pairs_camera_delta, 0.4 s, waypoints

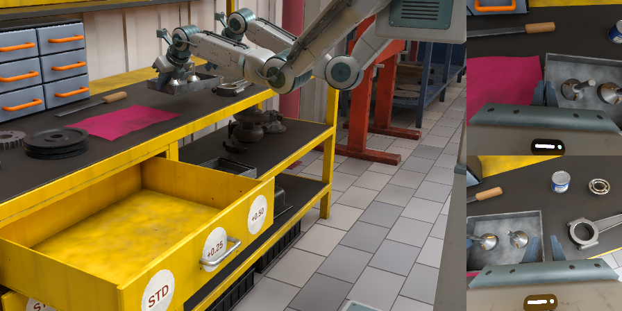R -71 -301 1775, -47 55 69, 70 -25 67, 24. L -228 -223 1665, -45 56 70, 70 -26 67, 3. Camera 816, 0 -94 -35

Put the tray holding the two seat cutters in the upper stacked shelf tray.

R: position x=-18 y=+29 z=+21 rotation rx=+0.0 ry=+0.0 rz=+0.3 | L: position x=+1 y=-2 z=-1 rotation rx=+0.9 ry=+0.2 rz=-0.6 grip=-3
